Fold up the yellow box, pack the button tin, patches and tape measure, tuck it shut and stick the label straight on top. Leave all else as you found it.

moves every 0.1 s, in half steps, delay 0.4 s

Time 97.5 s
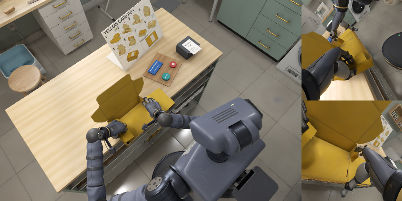C564 R492775362493599512451486586096t515471612i521620614m504629610r488619614l471616594e575773347 L453772330500600503428502430027t515472624i521430625m504430625r488434622l472432609e442743239

R500510500 L503500505503500498500t500503500
Lm500495501
Lm500500501
L498502501m500502500
Lm500503500
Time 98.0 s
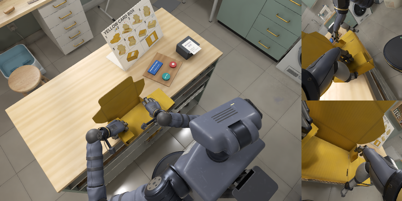C564 R492775362496599510451489587096t514471612i521620614m504627611r488619614l471616594e574773348 L454772331504600506429506430046t515484624i521424625m504422625r488423622l472421609e443744238

hold
Lm500504499
Lm500504499
hold
hold
R494508499497506499500 Lm500503500
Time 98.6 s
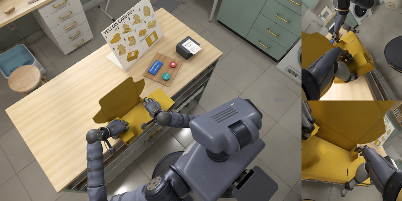C564 R492775362496599510451489587096t514472612i521620614m504627611r488619614l471616594e574773348 L454772331504600507429508430048t515485624i521422625m504421625r488422622l472420609e443744238

R492508498497514499500
R489508498499516498500
R487508494499516498500
R485510496499516498500e476496492
R486510497499518498500e477492501 Lt500499500
R487508499499518498500e478492503 Lm501500500
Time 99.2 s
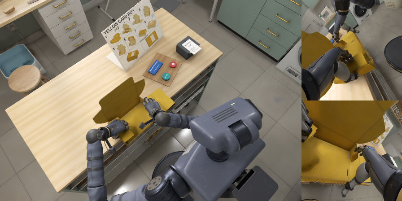C564 R492775362497599510458490590096t511472612i521620614m504626611r488619614l471616594e571772346 L454772331504600506429507430047t515485624i521422625m504424625r488422622l472420609e443744238

R489506498496516498500t502501501e477492501 Lt501498501
Re486496500 Lm500499501
Rm501497502 Lm500499501
R498506501
hold
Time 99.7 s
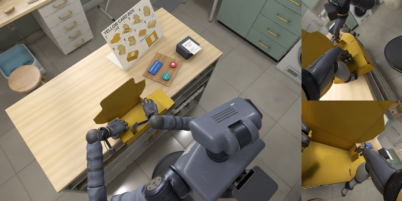C564 R489776361499599510472490595096t513473613i521620614m503626611r488619614l471616594e565771346 L454772331504600506429507430047t515485624i521422625m504424625r488422622l472420609e443744238

hold
Lt500499499m500499500
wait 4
L499510503497500502500
L499518506493502504500m499500499
L499522506493502504500t500500501
L498522504493500504500t500501500
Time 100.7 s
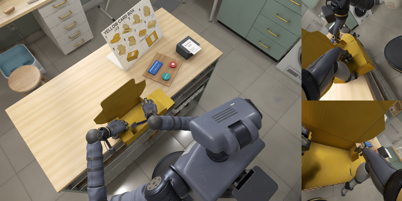C564 R488776361499599510473490596096t514473614i521620614m503626611r488619614l471616594e564771346 L454772331504600507429507430047t515484624i521422625m504422626r488422622l472420609e443744238

L498524504493500504500
L498522504493500504500m500500501
L499514503
hold
hold
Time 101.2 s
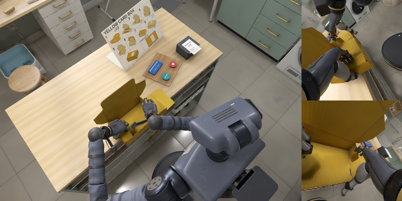C564 R488776361499599510473490596096t514473614i521620614m503626611r488619614l471616594e564771346 L454777332500600501428501431047t515484624i521422625m503422624r488422622l472420609e443745241

Lt500499500m501500500
L498502501t500496500i500503500r500503500l500503500
L497506502498500501500t500492500m500502500r500505500l500506500
L496510501497500502500
L496512501495500503500t500492499i500504500m500504499r500504500
L495512503t501492499i500506500m500505499r500503500l500502500
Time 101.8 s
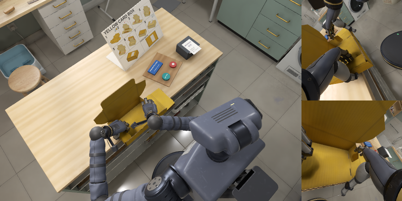C564 R488776361499599510473490596096t514473614i521620614m503626611r488619614l471616594e564771346 L454779332499600499428499431048t515485624i521422625m504422625r488422622l472420609e443745242

L495512503498500504500t501491498i500507499r500503500l500503500
L496512501496500505500t500490499i500506499m500504500r500503500
L496510498t500490498i499506499m500503500r500503500l500503500
L496510498t500490498i499506499m500503500r500503500
L494508499502500499500t501489498i500507499m500504500r500503500l500503500
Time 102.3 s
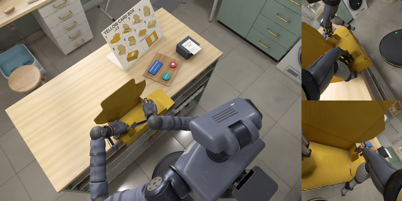C564 R488776361499599510473490596096t514473614i521620614m503626611r488619614l471616594e564771346 L453781332497600496428495431037t515478624i521427625m504426625r488428622l472426609e443745243

L496504501504500495500t501489498i500508499r500503500
L496502501506500494500t501488497i500509498m500504499r500504499l501503500
L494504499506500494500t501487497i499510498m500505499r500504499
L494504499506500494500t501485497m500505499r500504499l500502500
L494504499506500494500t501485496i500510497l500502500
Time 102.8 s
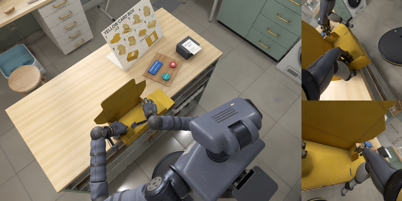C564 R488776361499599510473490596096t514473614i521620614m503626611r488619614l471616594e564771346 L452783331495600496428494431026t515472623i521432625m504431625r488432622l472431609e443745242

L493504497506500494500t501484495i500512496m500506498r500504499l500502500
L493504497506500494500t500483495i500513496m500507498l500502500
L493504497507502493500i499513496r501505498
L493502497508502490500t500483495i499514496m501507498
L493504497506500491500t501483494i499516495m501508497l500501500
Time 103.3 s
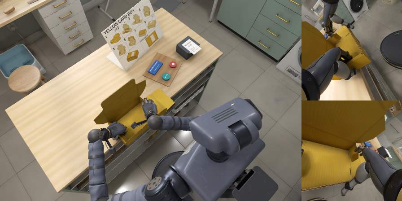C564 R488776361499599510473490596096t514473614i521620614m503626611r488619614l471616594e564771346 L451783330501600501427501431021t516468623i521434625m504433625r487434622l472434609e444745239

L493504497506500494500t501482494m501509497
L494502499505500497500t501482493i500517494m500510496l500501500
hold
L497502499t501481493i499518494m500510496r500505499
Lt501480493i499519494l500501500
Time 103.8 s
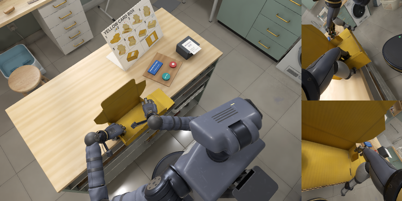C564 R488776361499599510473490596096t514473614i521620614m503626611r488619614l471616594e564771346 L450783330508599507427510433017t516465622i521434625m504434625r488435621l472436609e445746237

hold
Lt501478492i499519493m501510496r500506498
hold
Lt501477490i499520492m500511495r501507498l501501500
Lt502477490i500521492m500511495l501503499
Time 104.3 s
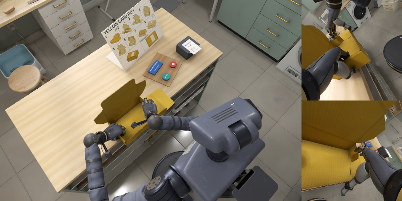C564 R488776361499599510473490596096t514473614i521620614m503626611r488619614l471616594e564771346 L450783330508599508427512433014t516464622i521435625m504435625r488436621l472437609e445746237

Lt502476489i500521491
L499500503
L499498503t502475488i500521491m501511495r500507498
L499496503t502474488i500522491
hold
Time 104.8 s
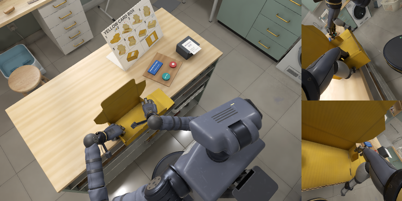C564 R488776361499599510473490596096t514473614i521620614m503626611r488619614l471616594e564771346 L450783329508599508427512433012t515463622i520436625m504436625r488437621l472438609e445746237

hold
Lr501508497
hold
hold
hold
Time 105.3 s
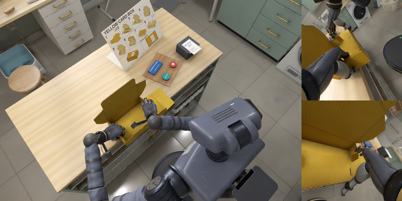C564 R488776361499599510473490596096t514473614i521620614m503626611r488619614l471616594e564771346 L450783330509599508427512433011t515463622i519437625m504437625r487438622l472438609e445746237

hold
hold
L501498502
hold
L501498502
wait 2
L498500501504500495500m500511494l499501500
L498500501508500490500
L497502499509498489500
L497502499511498491500
L497502499509498492500
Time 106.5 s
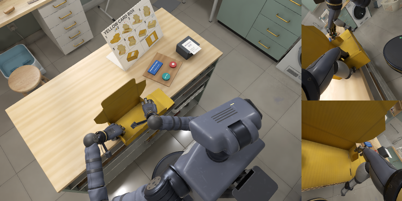C564 R488776361499599510473490596096t514473614i521620614m503626611r488619614l471616594e564771346 L450782330509599508427512433011t515463622i519438625m504437624r487438622l472438609e445746237

L497500499509498492500
Lt502475489
hold
hold
L498500501499498503500
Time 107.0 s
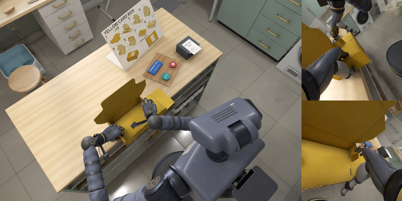C564 R488776361499599510473490596096t514473614i521620614m504627611r488619614l471616594e564771346 L450783330517597515428523434010t515463622i519438625m504438624r487438622l471437609e447748235

L498500501494498506500
Rt500501501 L498502501493500507500
Rt500502502i500499501 L499502498492500510500t501476490l501502500
Rt500503502 L499502498492498510500
Rt500504502i500497501m500495503r500499501l500499501 L497502499491498508500
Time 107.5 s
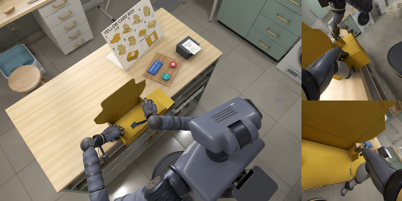C564 R488776361499599510473490596096t515473614i521620614m504627611r488619614l471616594e564770346 L450783329516598515428522434010t515462622i519438625m504438624r487438622l471437609e446747235

Rt500505502i500496502m500494504r500498502l500498501 L497502499491498508500
Rt500506502i500496502m500493504l500498501 L497504499491500508500t501476490i501523490m501513495l500504499
Rt501506503i500497502m500492504 L498504497494500506500
Rt501506503i500497502m500492505r500498501l500500501
R499506498m500492505l500499501 L498504497t500474488i492516493l500502500
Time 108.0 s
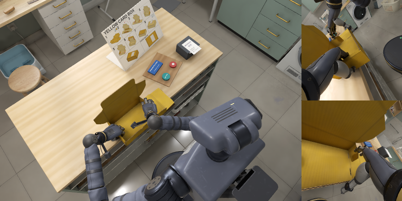C564 R488776361499599510473490596096t515477616i521618615m504627611r488619614l471615594e564770346 L449783329508599506427510433008t515461622i519439625m504438623r488439621l472438609e444746237

Rt500499499i500501500m500493504r500498501l500498502
R498500501500500500500t500496498m500493504r500498501l500498502 L498500501500500500500i493517492l501502500
Rt500496498i500501500m500492504 Li496520491l502503499
Rt500500501i500499501m500493503 Lt502473488i497521491m500512495
Rt500503501i500497501m500494503
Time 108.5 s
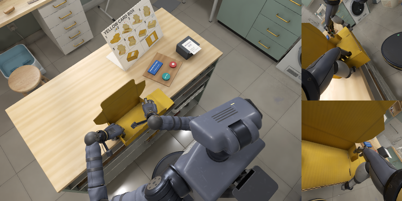C564 R488775361499599511473489596096t515484620i521613618m504626613r488616616l472613596e564770346 L449783329504600503427505432005t515461622i525441624m504441623r488441620l472441609e444745238

Rt500505502i500497502m500493504 Lt504472487i501521491m501511495l503502499
Rt500505502i500497502
Rt500505502i500497502m500492504
Rt500506502i500496501m500492503r499496502l500497502 Lt503471486i497519491l500501500
Rt501508502i500496501m500491503
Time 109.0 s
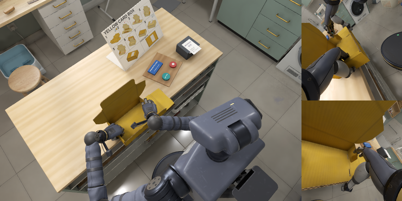C564 R488775361498599512473488596096t515483619i521613619m504622616r488615617l472611597e564770346 L449783329504600503427505432005t513462623i519443624m503442624r488442620l472442609e444745238

Rt501508502i500497501r500497502l500497502
Rt501509503i500497502m500491504 Lt505471486i502521490r500503499l501502499
Rt501509503r500499501
R499506503t501510502i500496501m500492503r500503498l500504497
Rt500486496i500508498m500501501 Lt504472487l500499501
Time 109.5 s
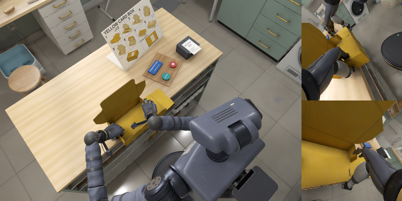C564 R488775361498599512473488595096t514487621i521607621m505620617r487611619l472608599e564770346 L449783329504600503427505432004t513462623i517443624m505442624r488442620l472442609e444745238

Rt500481494i500509497r500503498
Rt500485495
Rt500496499 L501506502497500502500l500501500
Rt500501500 L501508502493500507500
L503512501491500511500
